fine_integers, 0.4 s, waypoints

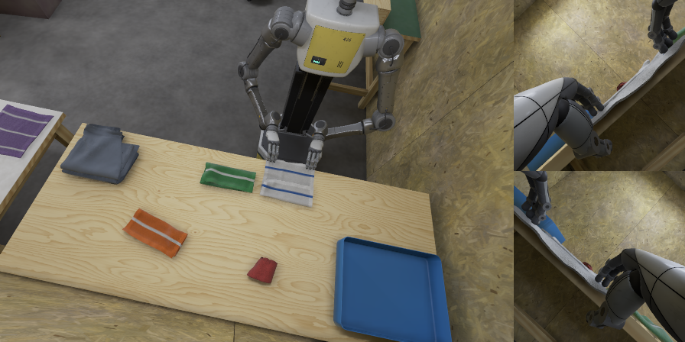R 497 -177 -10, 77 -2 -64, 63 16 76, 54, tips 13 16 134, 25 86 135, 6 86 135, -12 86 131. L 502 31 -11, 77 -2 -64, -63 19 -76, 53, tips 13 -16 134, 25 -86 135, 7 -85 135, -11 -86 131. Base. Camera 1136 -251 1150, -43 0 -90, -15 99 8
49650,-17710,-1042,15425,18003,7006,5389,1291,1618,13426,2451,8641,13538,631,8613,13504,-1156,8631,13141,50191,3125,-1059,-15073,18422,-7256,5343,1296,-1625,13385,2531,-8627,13532,652,-8549,13495,-1148,-8592,13121,0,0,0

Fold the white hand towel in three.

49775,-17668,-838,15435,18023,6982,4549,1391,2118,13426,2474,8145,13539,631,8113,13504,-1156,8131,13141,50252,3022,-890,-15086,18446,-7232,4538,1396,-2125,13385,2450,-8142,13531,651,-8155,13496,-1148,-8092,13121,-13,1,-4
